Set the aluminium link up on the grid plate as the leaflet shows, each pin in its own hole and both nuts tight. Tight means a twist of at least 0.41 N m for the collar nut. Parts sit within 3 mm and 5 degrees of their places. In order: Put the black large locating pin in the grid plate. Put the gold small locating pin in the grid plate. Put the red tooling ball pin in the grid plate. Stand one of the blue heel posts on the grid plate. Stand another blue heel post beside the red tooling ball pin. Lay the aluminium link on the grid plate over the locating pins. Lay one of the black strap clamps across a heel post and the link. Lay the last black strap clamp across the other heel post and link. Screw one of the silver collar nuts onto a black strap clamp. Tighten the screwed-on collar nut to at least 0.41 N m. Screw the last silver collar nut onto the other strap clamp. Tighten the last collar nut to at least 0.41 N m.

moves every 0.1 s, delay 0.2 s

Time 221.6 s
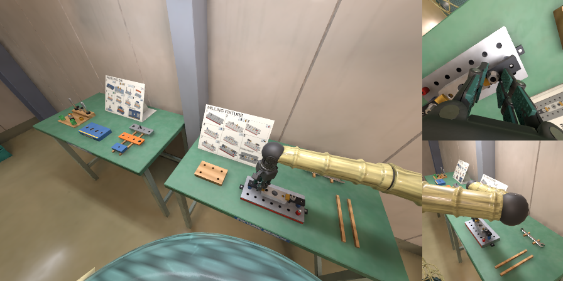C544 R562676351501600500449500586028e664598290

R500500500500449500500
R500499500500449500500e499490503
R499499500499449500500
R499500500499449500500e500491503
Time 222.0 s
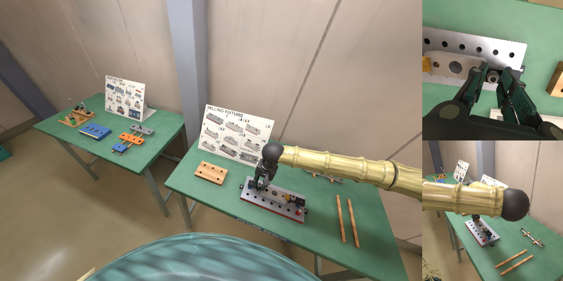C544 R562676351501600501407501536028e664594291

R500500500500449500500e499494502
R500500500500449500500
R500499500500449500500e499490503
R499499500500449500500e499494502
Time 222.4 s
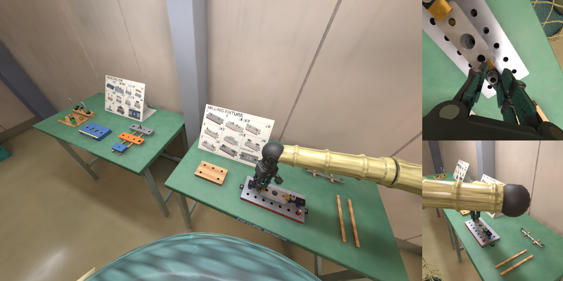C544 R562676352501600500413501451028e663590293

R499500499500449500500
R500500500500449500500e500491502
R500499500500449500500
R500500500500449500500e499492502
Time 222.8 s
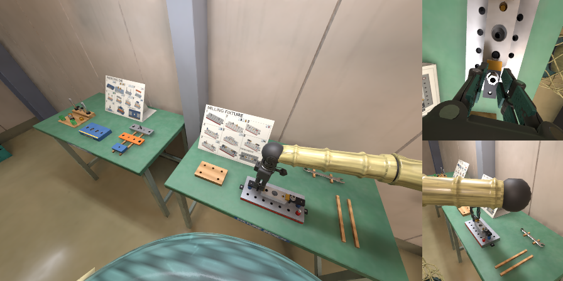C544 R562676352501600500463501407028e663586294

R499499501500449500500e498493503
R499500499500449500500e499494502
R499500500500449500500
R499499500500449500500e498493503
